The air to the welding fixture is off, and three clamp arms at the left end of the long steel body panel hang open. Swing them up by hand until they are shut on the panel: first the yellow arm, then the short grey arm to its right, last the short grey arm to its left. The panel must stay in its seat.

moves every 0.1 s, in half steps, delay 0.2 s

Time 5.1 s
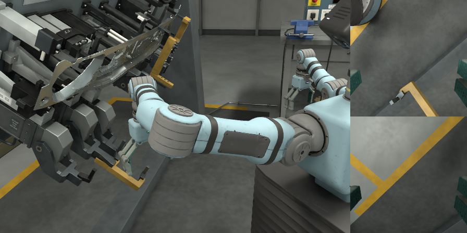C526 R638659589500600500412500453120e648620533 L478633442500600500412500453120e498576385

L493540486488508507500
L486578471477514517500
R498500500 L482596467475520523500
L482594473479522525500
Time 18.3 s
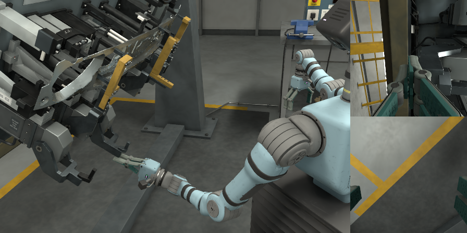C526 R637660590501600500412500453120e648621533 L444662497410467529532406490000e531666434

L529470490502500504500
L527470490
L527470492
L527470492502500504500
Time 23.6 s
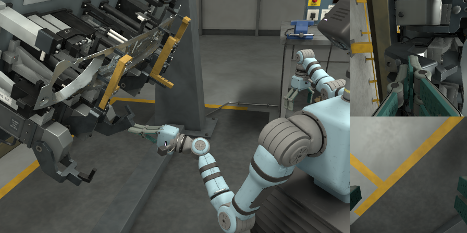C526 R637660589500600500412500453120e648621533 L462630492406480529519402494000e538670427

L498464498502502504500
L498464500
L496464500502500504500
L496464500
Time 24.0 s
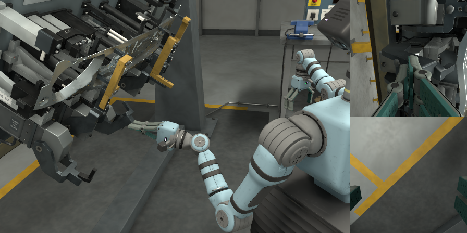C526 R638660589500600500412500453120e648621533 L462627492406482530518402495000e537670428

L496464500502500504500
L494466500502500502500
L494466500
L492466502
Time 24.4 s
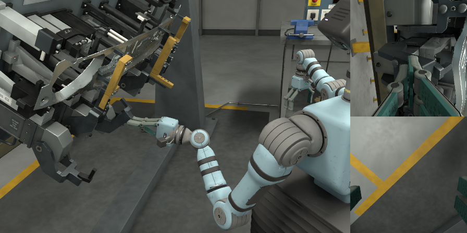C526 R638660589500600500412500453120e648621533 L462623492406483530517401495000e535669429

L492466502502500504500
L490468501
L490468501502500504500
L488470501
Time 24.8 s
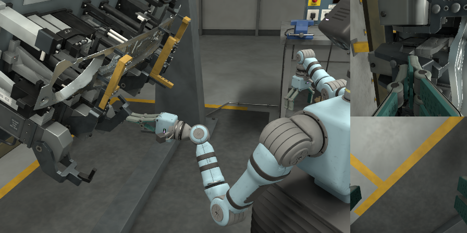C526 R638660589500600500412500453120e648621533 L461620492406484530515401496000e533667431

L488470501502500502500
L488470503
L486472503
L486472503502500504500
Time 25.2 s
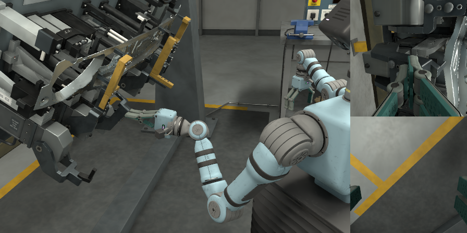C526 R638660589500600500412500453120e648621533 L461616492406485530514401496000e531666433

L486476503
L486476503500500502500
L486478503
L486480503
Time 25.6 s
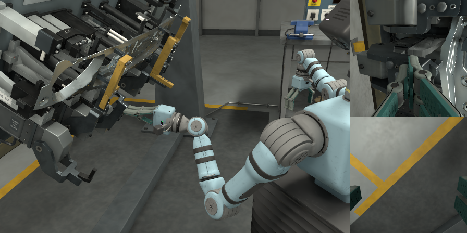C526 R638660589500600500412500453120e648621533 L460613492406485530514401496000e529664435

L486480503
L486480503502498502500
L484480503
L484480503502500502500
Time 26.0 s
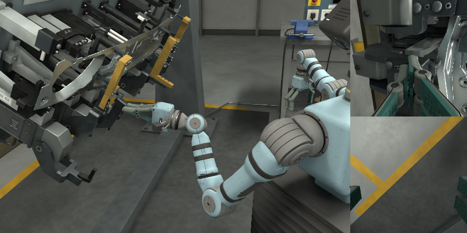C526 R638660589500600500412500453120e648621533 L459611493406486530513401496000e527663436

L484480503
L484482503500500502500
hold
hold
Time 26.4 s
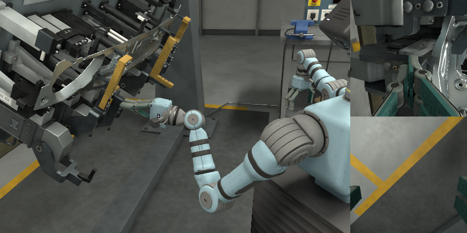C526 R638660589500600500412500453120e648621533 L458608493406486530513401495000e525661438

L509514490502500504500
L524532473504498508500
L529562450504498508500
L520580435502498508500
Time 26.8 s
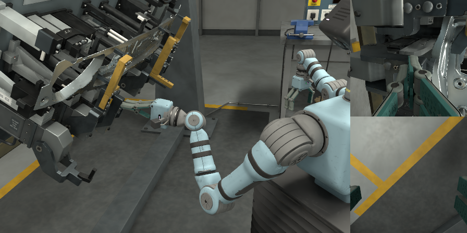C526 R638660589500600500412500453120e648621533 L459609492406484530515401495000e525661437

L502590424502498506500
L487588421502498506500
L477588419502498506500
L471586420502496506500
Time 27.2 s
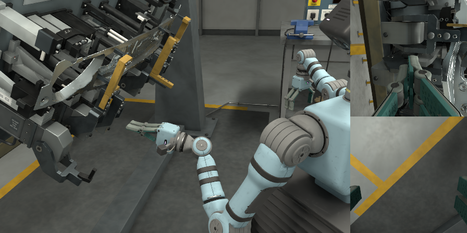C526 R638660589500600500412500453120e648621533 L462624478407478529521403493000e530668416

L465584420504496506500
L461584420504496506500
L454584423502496506500
L448584431502494504500
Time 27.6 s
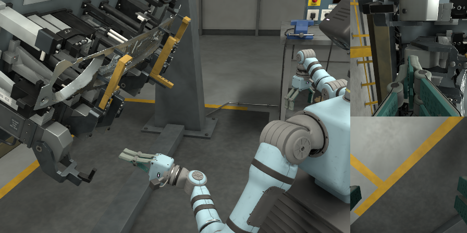C526 R638660589500600500412500453120e648621533 L456641462409471529527404491000e526662390

L437588442502494504500
L428586458504496504500
L415576477504496504500
L406556491502496504500
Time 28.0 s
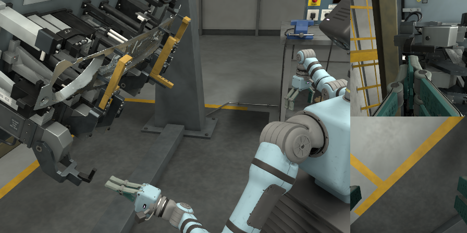C526 R638659589500600500412500453120e648621533 L445657450410465528533406489000e525659383

L410520505
L423486514
L437470512
L452470507
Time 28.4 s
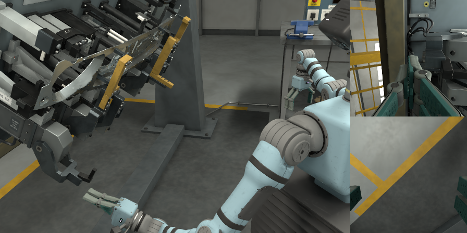C526 R638660589500600500412500453120e648621533 L427664449412460526538408488000e520661398

L474484502
hold
hold
hold
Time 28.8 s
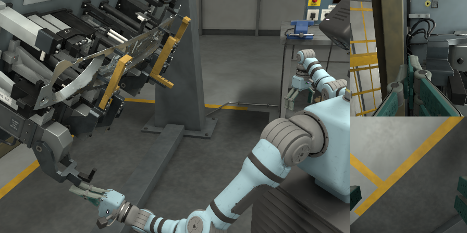C526 R638660589500600500412500453120e648621533 L418659452411462526537408488000e514657404

hold
hold
L506492496
L512484497
L514484497
